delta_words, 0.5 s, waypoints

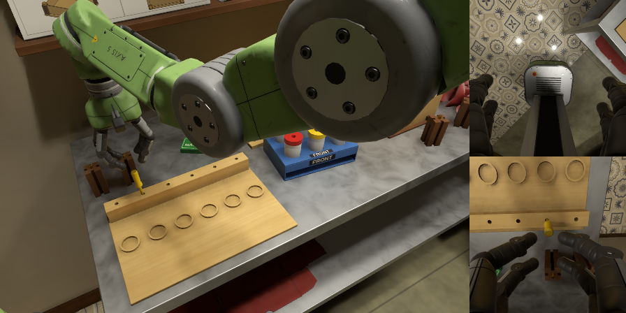R -241 416 523, 0 100 0, -89 0 -45, 24, tips 18 -20 147, 18 20 147, -18 20 146, -18 -20 146. L -199 335 69, 0 100 0, 39 0 92, 126, tips 18 74 147, 18 -74 147, -18 -74 147, -18 74 147. Base. Camera 554, -4 63 77, 100 6 0

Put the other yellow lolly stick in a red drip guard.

R left 2 down 28 away 3 tipaway 0 open 1t500500500i500500500m500500500r500500500 L right 0 B500500500
